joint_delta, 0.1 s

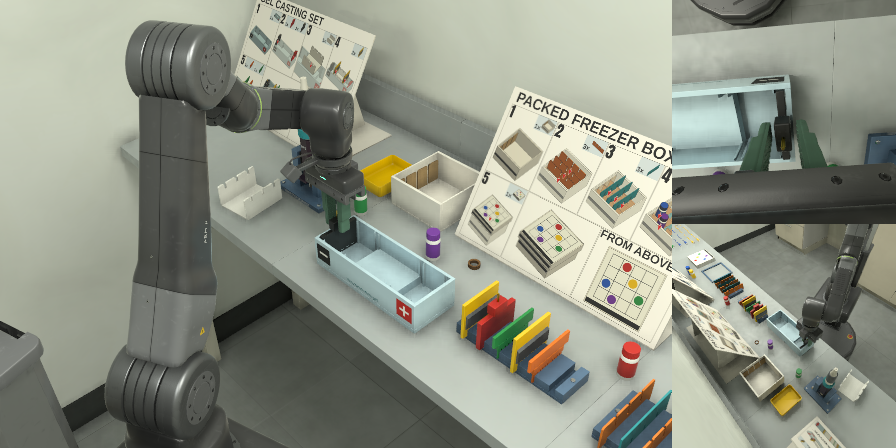R joints -10 32 87 0 62 28, 541 18 83, 0 0 -100, 30 95 -1, 26. Torso joints 349. Camera -369 -595 906, 66 45 -60, 52 -85 -6

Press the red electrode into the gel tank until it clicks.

R501482486500533499504
